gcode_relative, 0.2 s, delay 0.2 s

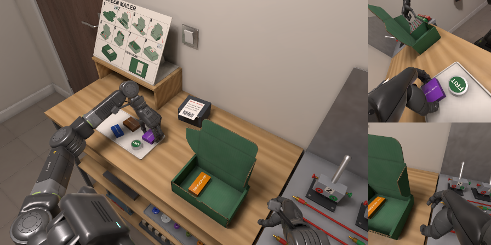R 553 -236 941, -1 50 -87, 100 -4 -4, 52, tips 15 13 124, 24 81 125, 6 80 125, -10 40 66, -21 39 60. L 608 322 845, 0 0 -100, -6 100 0, 51, tips 16 -16 124, 23 -82 125, 7 -81 125, -10 -40 62, -21 -39 56. Base. Camera 142 -248 1686, 53 44 -73, 63 -77 0

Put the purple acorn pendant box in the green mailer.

T1 G91 G1 X0.0 Y0.0 Z0.0 A0.0 B0.0 C0.0 S52.6
T2 G91 G1 X-9.8 Y-17.9 Z20.2 A0.0 B-0.1 C6.9 S35.1
T2 M100 (thumb) 0.0 -1.6 -0.9
T2 M100 (ring) 0.0 -1.0 -1.0
T2 M100 (little) -0.6 0.2 -1.4
